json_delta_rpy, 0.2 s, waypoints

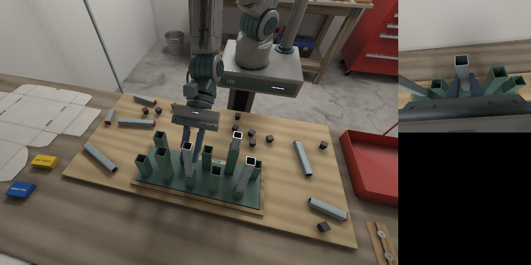R 640 -116 163, 80 0 -60, 0 -100 0, 20. Base. Camera 873 -30 559, -61 -16 -77, -24 97 -1

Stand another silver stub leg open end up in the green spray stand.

{"arm": {"position": {"x": -0.3, "y": -1.3, "z": -8.6}, "rotation": {"roll": -0.1, "pitch": 0.0, "yaw": 0.0}, "grip": 0.32}}
